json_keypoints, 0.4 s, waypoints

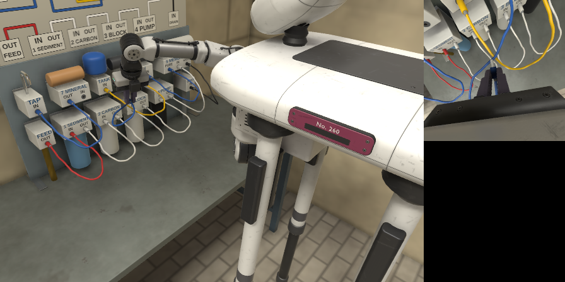R 737 61 348, 34 -9 -94, -26 -97 0, 12. Base. Camera -154 637 855, 54 -63 -55, -74 -67 3
{"arm": {"points": [696.0, 71.3, 460.0, 740.9, 76.1, 347.6, 732.5, 45.1, 347.6]}, "base": [0.0, 0.0, 0.000]}

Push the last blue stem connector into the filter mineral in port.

{"arm": {"points": [785.7, 110.1, 461.1, 837.9, 120.1, 353.0, 837.6, 99.9, 352.9]}, "base": [-0.1, 0.0, 0.000]}
